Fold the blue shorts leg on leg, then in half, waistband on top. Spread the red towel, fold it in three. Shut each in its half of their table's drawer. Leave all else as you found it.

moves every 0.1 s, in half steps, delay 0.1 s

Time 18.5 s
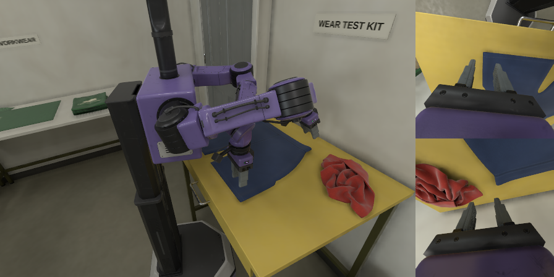C532 R602632449544589516465500594042e542555368 L516639390500600500465500594042e527569470

R497496492 L495500496
hold
hold
R500500500
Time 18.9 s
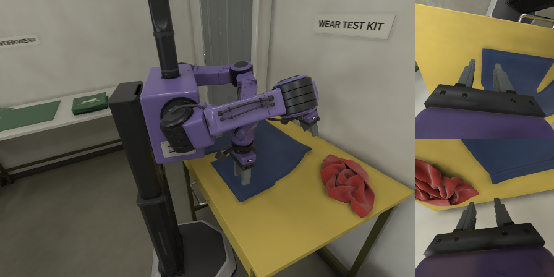C532 R602632451544588517464500593042e545555370 L517639391500600500464500593042e528569473

hold
hold
hold
hold
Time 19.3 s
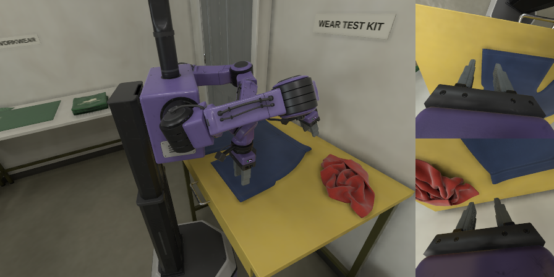C532 R602632451544588517464500593042e545555370 L517639391500600500464500593042e528569473

R502510509498500501500 L501510502 B500500500
R508522519498498504500 L504522505
R513540536498498507500 L507538509500498500500
R516552546497496510500 L508548514500496500500e503526508
